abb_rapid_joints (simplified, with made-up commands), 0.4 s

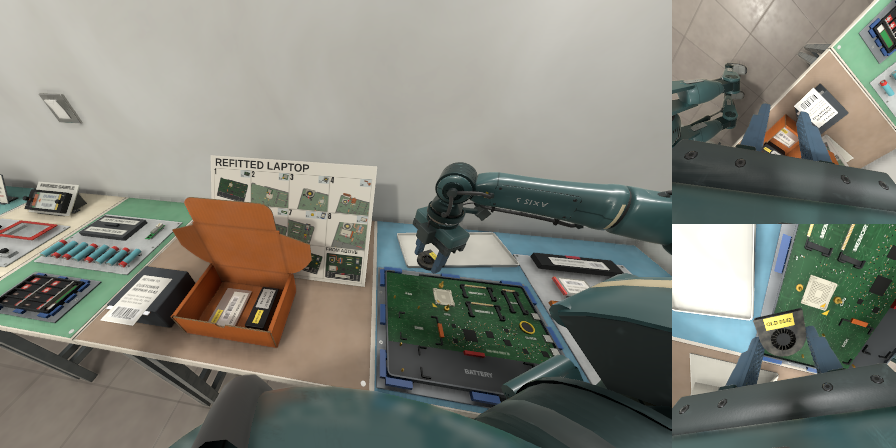R joints 79 79 -87 117 -96 85 -53, 374 -363 108, 0 -1 -100, -100 -2 0, 52. L joints 114 71 -93 107 -77 106 -52, 401 358 290, 1 0 -100, 100 2 1, 34. Torso joints 438. Base. Head -20 40. Camera 109 -29 523, 72 -26 -64, -34 -94 0
T_ROB_R: MoveAbsJ [79.5,79.1,-87.1,117.0,-95.6,84.9,-53.2], v10, fine, tool0;
T_ROB_R: g_MoveTo 52.5;
T_ROB_L: MoveAbsJ [113.6,71.2,-92.6,106.7,-77.0,106.3,-51.8], v10, fine, tool0;
T_ROB_L: g_MoveTo 34.4;
Set_torso [437.7];
Set_base [0.0,0.0,0.0];
Set_head [-20.1,40.0];

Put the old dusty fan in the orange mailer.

T_ROB_R: MoveAbsJ [78.6,65.6,-85.3,124.6,-97.3,88.5,-26.1], v300, fine, tool0;
T_ROB_R: g_MoveTo 47.6;
T_ROB_L: MoveAbsJ [113.6,71.2,-92.6,106.6,-77.0,106.2,-51.8], v10, fine, tool0;
